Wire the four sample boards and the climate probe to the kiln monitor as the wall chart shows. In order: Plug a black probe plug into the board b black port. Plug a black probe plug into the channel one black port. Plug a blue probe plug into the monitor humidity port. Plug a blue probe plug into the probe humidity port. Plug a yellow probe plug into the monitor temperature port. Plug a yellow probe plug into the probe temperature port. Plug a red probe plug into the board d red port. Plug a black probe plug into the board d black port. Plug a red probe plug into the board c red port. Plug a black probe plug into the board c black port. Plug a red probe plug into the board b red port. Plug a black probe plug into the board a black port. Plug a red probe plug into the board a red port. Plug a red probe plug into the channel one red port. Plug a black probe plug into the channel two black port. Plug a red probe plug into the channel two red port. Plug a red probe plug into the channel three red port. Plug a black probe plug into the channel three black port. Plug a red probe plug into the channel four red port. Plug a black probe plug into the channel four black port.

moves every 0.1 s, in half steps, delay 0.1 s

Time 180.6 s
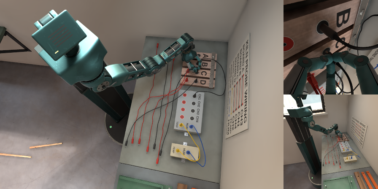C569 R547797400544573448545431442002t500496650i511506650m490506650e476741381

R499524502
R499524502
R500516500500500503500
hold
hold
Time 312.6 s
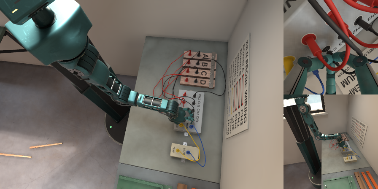C569 R530790318570571503569430519002t500496650i510506651m490506650e439730338

R497512500t500501499
R497520500t500502498
R497524500t500503497
R497524500t500505496
Rt500506496
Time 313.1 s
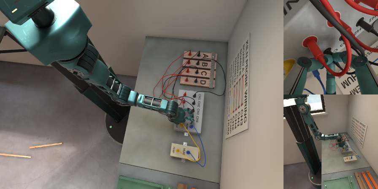C569 R531792318571570503569430519002t500496649i510506651m490506650e439730338

Rt500503498
hold
hold
R497506500t500486504i495497497m504498499
R497502500t500480504i512507502m487507503
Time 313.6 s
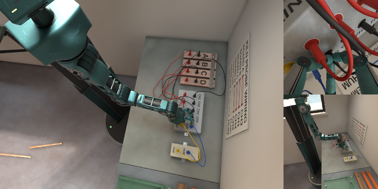C569 R530793318571570503569430519002t500496649i510506651m490506650e439730338

R498500499t500477503i520511502m480512503
Rt500479501i527515502m473515502
Rt500474501i526515499m483510500
R494502501t500473502i521512498m493504499
R489500502t500473503m500500499
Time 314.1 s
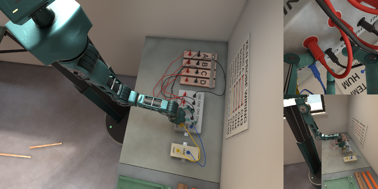C569 R531792318571571503569430519051t500476649i533519652m466520653e440730338

R481496503t500474504m502499500
R471484504t500475504i506504500
R463472504t500478503i502501500
R460458501t500483502i498499501
R457444499498500499500t500492501i496497501
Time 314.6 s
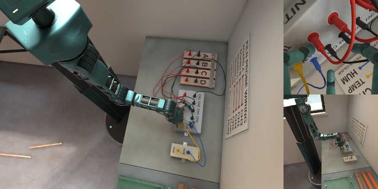C569 R526787318570571503570431519076t500452652i545526651m466519652e435731339

R458426497497498490500t500510501i494497501
R460412499495494482500t500516500i494496501
R461396504500494476500t500514499i493496500
R464388509507498473500i495497500
R471404509510500475500t500503500
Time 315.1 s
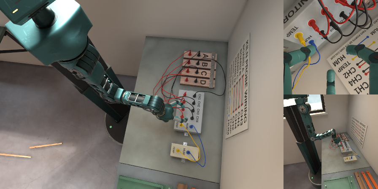C569 R515765318577563504561424522066t500458653i537521652m466519652e422732343

R483434507508498481500
R492466504
R499490502501500496500
hold
R500500500
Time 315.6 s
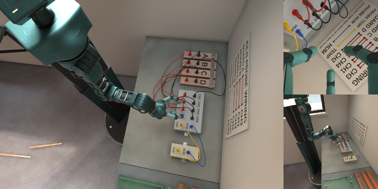C569 R511750319585552507550415518061t500461653i534520652m467519652e417732346

hold
hold
hold
hold
hold
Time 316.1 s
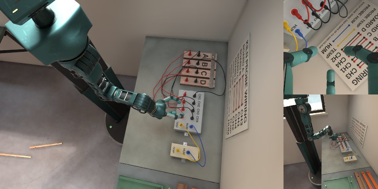C569 R511750319585552507550415518061t500461653i534520652m467519652e417731346

hold
hold
hold
hold
hold
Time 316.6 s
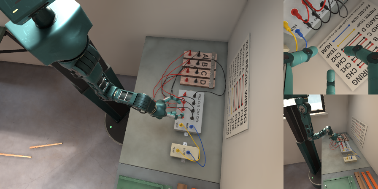C569 R511750319585552507550415518061t500461653i534520652m467519652e417731346

done
